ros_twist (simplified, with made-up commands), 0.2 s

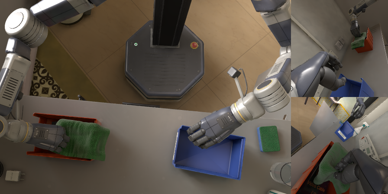R 527 -390 137, 11 10 -99, 7 99 11, 4, tips 15 31 126, 21 50 125, 4 50 127, -13 47 121, -28 49 109. L 503 50 231, 19 -32 -93, -47 80 -38, 30, tips 15 -24 124, 21 -70 125, 4 -69 125, -13 -69 122, -28 -72 109. Camera 562 -104 1067, -18 -1 -98, -2 100 0

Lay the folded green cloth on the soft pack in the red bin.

right_twist: {linear: {x: -0.002, y: -0.014, z: -0.015}, angular: {x: 0.00, y: 0.00, z: 0.00}}
right_gripper: {position: 0.000}
right_thumb: {thumb_x: 0.000, thumb_y: 0.000, thumb_z: 0.000}
right_index: {index_x: 0.000, index_y: 0.000, index_z: 0.000}
right_middle: {middle_x: 0.000, middle_y: 0.000, middle_z: 0.000}
right_ring: {ring_x: 0.000, ring_y: 0.000, ring_z: 0.000}
right_little: {little_x: 0.000, little_y: 0.000, little_z: 0.000}
left_twist: {linear: {x: 0.000, y: 0.000, z: 0.000}, angular: {x: 0.00, y: 0.00, z: 0.00}}
left_gripper: {position: 0.030}
left_thumb: {thumb_x: 0.000, thumb_y: 0.000, thumb_z: 0.000}
left_index: {index_x: 0.000, index_y: 0.000, index_z: 0.000}
left_middle: {middle_x: 0.000, middle_y: 0.000, middle_z: 0.000}
left_ring: {ring_x: 0.000, ring_y: 0.000, ring_z: 0.000}
left_little: {little_x: 0.000, little_y: 0.000, little_z: 0.000}
